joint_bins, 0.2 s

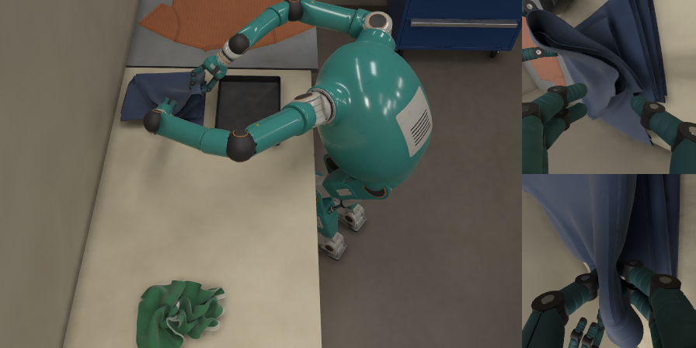R joints 121 17 -70 81 -122 55 72, 545 284 109, 42 62 -66, -73 -19 -65, 1, tips 0 -10 147, 12 7 148, -12 9 148. L joints 85 114 -67 86 -24 62 82, 531 451 131, 42 -61 -67, -4 73 -69, 44, tips 0 31 146, 12 -30 147, -12 -30 147. Torso joints 338. Base. Camera -518 1363 1651, 34 -47 -81, -82 -58 0

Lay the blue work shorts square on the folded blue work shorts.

128 128 128 128 128 128 128 0 128 128 128 128 128 128 128 128 128 125 123 130 121 128 130 170 89 128 128 128 128 128 128 128 128 128 128 128 128 128
